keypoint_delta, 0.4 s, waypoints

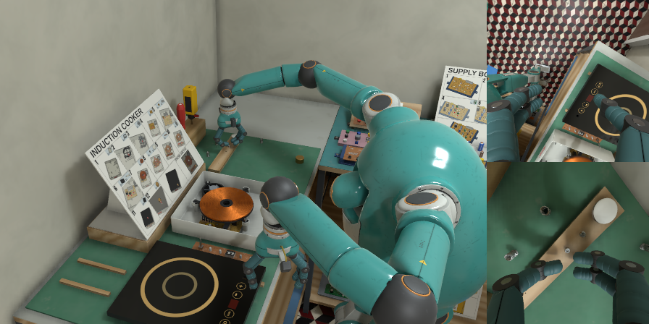R -44 940 1535, 4 100 2, 89 -4 45, 13, tips 0 -16 130, 12 15 131, -12 14 130. L 74 778 708, 1 100 0, -99 1 -12, 78, tips 0 48 146, 12 -47 147, -12 -47 147. Base. Camera 976, 0 55 83, 100 -1 0

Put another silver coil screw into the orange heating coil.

R497514509505501501497501497t500500500i500500500m500500500 L500500500496500499505500501t500500500i500500500m500499500 B500500500
